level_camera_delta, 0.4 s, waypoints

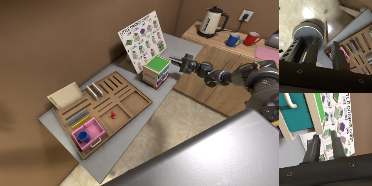R 204 507 661, -86 1 50, -1 -100 1, 23. L -496 293 79, 0 100 0, 9 0 100, 26. Base. Camera 641, 0 79 61, 100 0 0

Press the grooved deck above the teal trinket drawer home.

R491501498500500501500 L500500500 B500500500
